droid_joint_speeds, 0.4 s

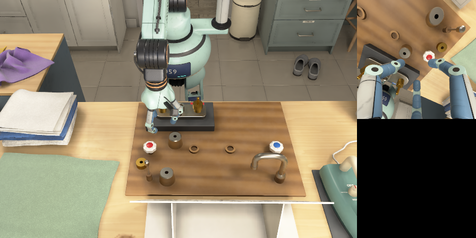R joints 2 29 84 1 60 84, 539 -21 1003, -2 1 -100, 6 -100 -1, 57, tips 0 -36 147, 32 18 147, -31 19 146. Torso joints 276. Base. Camera 1221 68 1738, -68 -3 -73, -2 100 -3

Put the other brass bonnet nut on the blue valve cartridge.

[0.18, 0.53, -0.62, 0.01, 0.10, -0.62, 0.60, 0.000, 0.000, 0.000, 0.000, 0.000, 0.000, 0.000, 0.000, 0.000, 0.000, 0.000, 0.000, 0.000]
